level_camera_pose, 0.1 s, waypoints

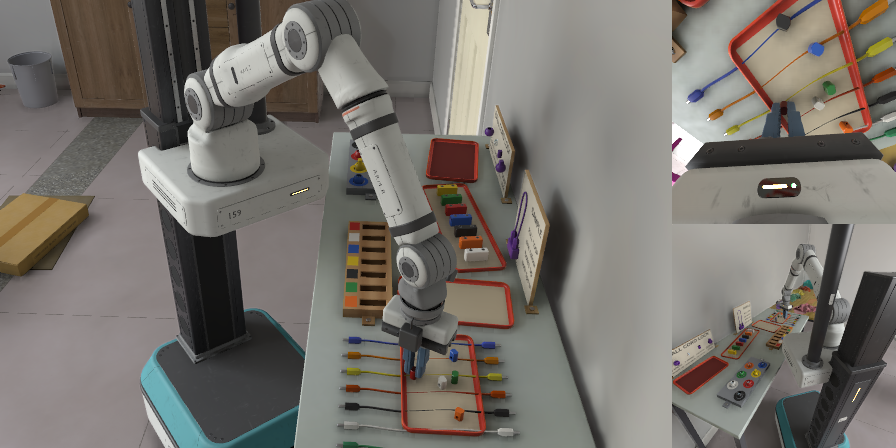R 132 818 792, -1 100 0, 87 1 -50, 9. Base. Camera 846, 0 56 83, 100 0 0
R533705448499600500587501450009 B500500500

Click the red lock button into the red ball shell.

R533697450499600500587501450000 B499500500
